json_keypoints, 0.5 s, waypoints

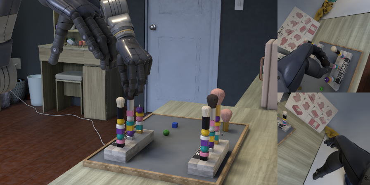R 460 -244 1098, 0 0 -100, 100 0 0, 96, tips 15 -12 123, 21 106 124, 4 106 125, -13 107 122, -28 104 102. L 414 77 975, 0 1 -100, -80 60 0, 18, tips 16 -31 124, 23 -64 125, 5 -63 125, -10 -41 58, -21 -40 52. Base. Camera 822 -856 1198, -37 90 -22, 92 38 1
{"right": {"points": [460.1, -243.9, 1217.9, 401.9, -244.0, 1098.0, 517.9, -244.0, 1097.7], "thumb": [14.9, -12.0, 123.1], "index": [21.1, 105.6, 124.2], "middle": [3.9, 106.3, 125.3], "ring": [-12.5, 106.7, 121.6], "little": [-28.2, 104.3, 102.2]}, "left": {"points": [414.2, 75.9, 1094.6, 399.3, 88.4, 974.7, 429.5, 65.6, 974.5], "thumb": [15.6, -30.6, 123.7], "index": [23.4, -64.1, 125.1], "middle": [5.4, -62.9, 124.6], "ring": [-9.9, -40.7, 57.7], "little": [-21.1, -39.8, 52.2]}, "base": [0.0, 0.0, 0.000]}

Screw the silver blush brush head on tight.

{"right": {"points": [460.2, -244.0, 1217.9, 401.9, -244.2, 1098.0, 517.9, -244.2, 1097.7]}, "left": {"points": [415.4, 76.7, 1094.9, 415.6, 88.6, 975.0, 415.1, 65.5, 974.9], "thumb": [17.6, -57.8, 113.2], "index": [21.3, -49.2, 120.0], "middle": [5.5, -49.7, 119.1], "ring": [-10.0, -42.2, 56.1], "little": [-21.4, -41.5, 50.7]}, "base": [-0.1, 0.0, 0.000]}
